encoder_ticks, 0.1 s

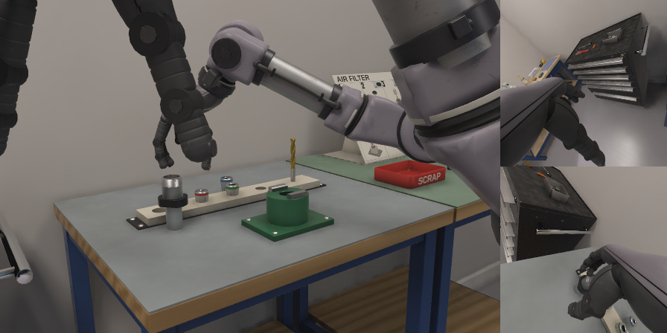R joints 36 -2 82 -11 -83 14, 653 -281 152, -1 1 -100, 96 -27 -1, 64, tips 15 8 125, 24 87 125, 5 85 125, -11 40 66, -27 38 60. L joints 39 0 112 0 -114 0, 560 271 291, 0 0 -100, -100 0 0, 96, tips 15 12 123, 26 -105 124, 5 -106 125, -16 -106 122, -40 -102 103. Torso joints 537. Base. Camera 450 490 330, 11 -97 -23, -99 -11 -2
2460,2022,2980,1919,1104,2209,64,15,8,125,24,87,125,5,85,125,-11,40,66,-27,38,60,2490,2051,3325,2052,751,2050,96,15,12,123,26,-105,124,5,-106,125,-16,-106,122,-40,-102,103,537,0,0,2048

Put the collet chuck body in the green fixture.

2511,2059,2857,1889,1162,2308,59,15,11,125,24,84,125,5,84,125,-11,40,65,-27,38,60,2490,2052,3324,2053,750,2050,96,15,12,123,26,-105,124,5,-106,125,-16,-106,122,-40,-102,103,537,0,0,2048
